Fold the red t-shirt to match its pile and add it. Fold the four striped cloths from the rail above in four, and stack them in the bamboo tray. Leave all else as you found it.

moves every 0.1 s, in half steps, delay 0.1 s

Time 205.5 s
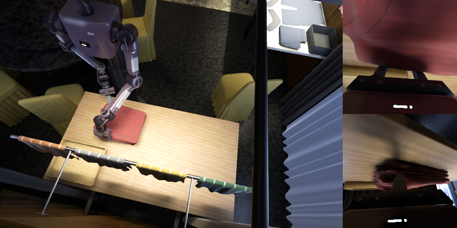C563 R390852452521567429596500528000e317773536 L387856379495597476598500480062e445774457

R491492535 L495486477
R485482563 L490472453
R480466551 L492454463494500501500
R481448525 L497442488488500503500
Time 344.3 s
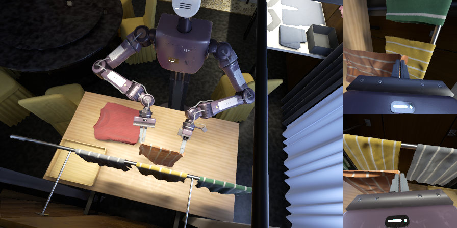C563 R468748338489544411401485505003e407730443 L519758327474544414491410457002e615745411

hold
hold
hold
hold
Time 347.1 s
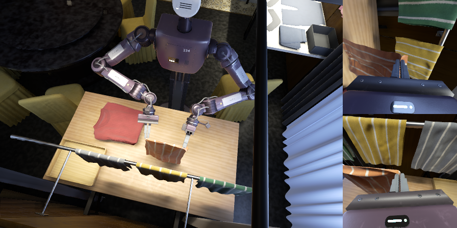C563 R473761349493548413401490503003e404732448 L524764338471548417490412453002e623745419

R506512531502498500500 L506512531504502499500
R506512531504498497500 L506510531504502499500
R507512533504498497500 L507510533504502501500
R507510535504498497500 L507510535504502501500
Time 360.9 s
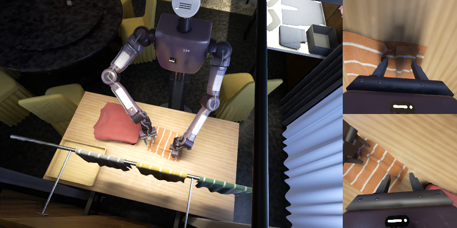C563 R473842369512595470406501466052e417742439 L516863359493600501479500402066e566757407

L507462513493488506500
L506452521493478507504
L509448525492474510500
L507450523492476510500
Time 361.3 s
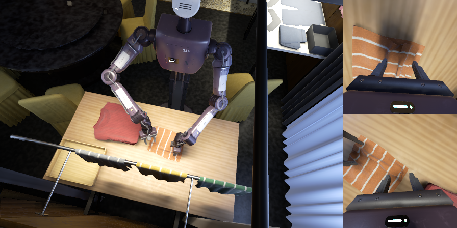C563 R473842369512595470406501466052e417742439 L517854361489599495491494401070e579760410

L505470515497486507500
L501490506500494502500
L498498500500498500500
hold
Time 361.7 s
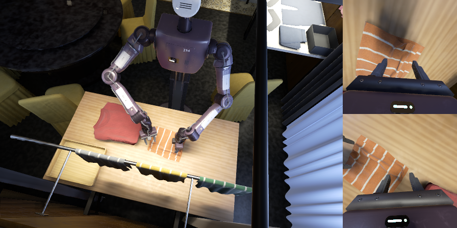C563 R473842369512595470406501466052e417742439 L518849364486599491500491400070e588762414

L501498504
R501498506 L502498508 B501500500
R502498512 L502500510 B503500500
R503500514 L502500512 B506501500
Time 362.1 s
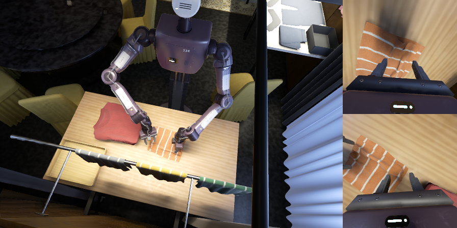C563 R473842370512595470406501466052e417742439 L518849364486599491500491400070e588763414

R501500516 L503500516 B508501500
R502500520 L504500520 B510501500
R503500524 L503500526 B512501500
R504498528 L504498530 B513502499
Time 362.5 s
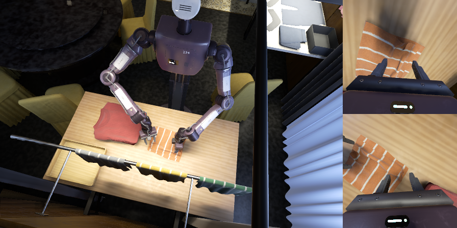C563 R473842370512595470406501466052e415742437 L518849364486599491500491400070e589763413

R504498530 L504498530e511500504 B514502499
R504498532 L504498532 B514502500
R504500532 L504498530 B515501500
R504500532 L504500532 B515501500
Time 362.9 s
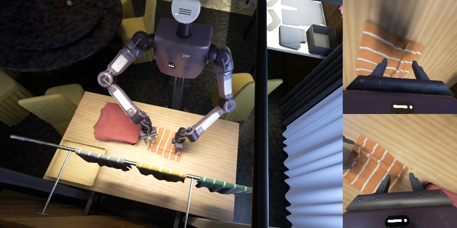C563 R473842370512595470406501467052e412742434 L518849364486599491500491400070e593764409

R504498530 L504500532 B514502500
R502498528 L504500530 B513502499
R504498528 L504498528 B513501499
R505498525 L503498524 B511501500
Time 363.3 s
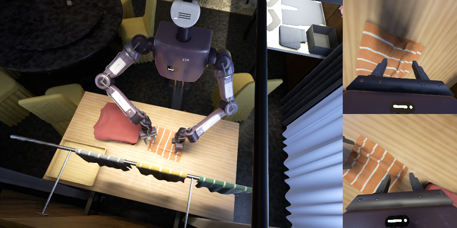C563 R473842370512595470406501467052e409742431 L518849364486599491500491400070e595765405

R502500520 L502498518 B509501500
R501500516 L504500518 B508501500
R503498514 L503500514 B506501500
L502498508
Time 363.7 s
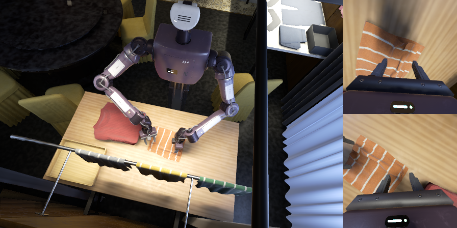C563 R473842369512595470406501467052e407742429 L518849364486599491500491400070e596766403

hold
hold
hold
hold
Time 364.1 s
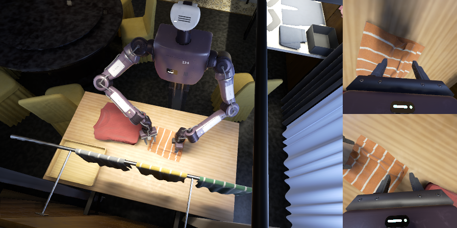C563 R473842370512595470406501467052e407742429 L518849364486599491500491400070e597766402

hold
hold
hold
hold
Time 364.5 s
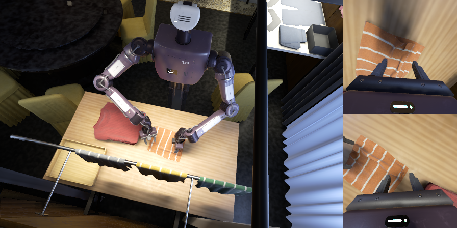C563 R473842369512595470406501467052e407742429 L518849364486599491500491400070e597766402

R507502494504506499503 L504498518501486506500
R511504485510514498505 L504500532504472509500
R515506483512516498500 L505502536506468511500
R515506485512516498507 L504500532506468511503
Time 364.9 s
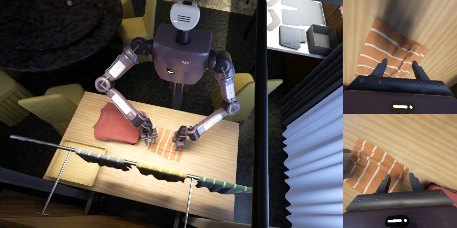C563 R475843367511596474404504473053e409743426 L518849368483598491514494401070e599766406

R515508485512516500500 L503502532506470509500
R515508485510516500500 L501502535506470509500
R516508487510516500500 L499502535506468507500
R518508486510516500505 L499502533506468507500
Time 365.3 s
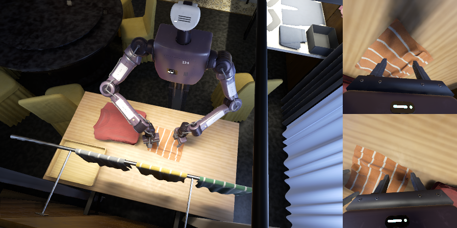C563 R478845363509598481401506486059e416746421 L519850375478597491538500407073e604768413

R520508486510516500500 L496504531505470505500
R520510488510516500500 L496506529505470503500
R520512490510516500500 L495506527506468501500
R523512491511518502505 L493506528506468499500
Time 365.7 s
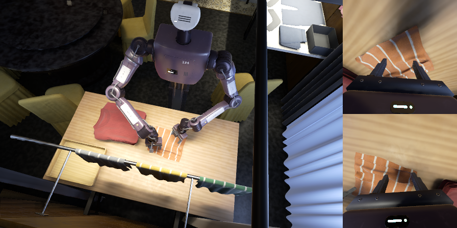C563 R482847360507599488400507499064e424749416 L518851382477597490559506420073e606770420

R525512491511518502500 L490506529504470499500
R525514491511516502500 L490508529502470498503
R527514492511516502500 L489508527501468496500
R527514494511518502505 L487508525501468494500
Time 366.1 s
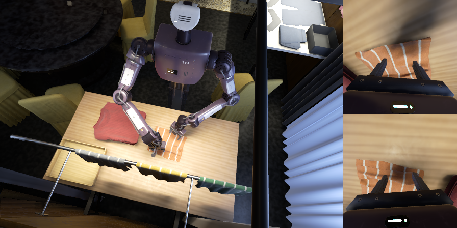C563 R488851358505600496401506513069e435752411 L516853388481597488577507437073e604772426

R527516494509518502500 L487510525501470494500
R529516494509516502500 L487512525501470494500
R529516494509516504500 L486510523498468492500
R528516496509516504500 L486512521498470492500
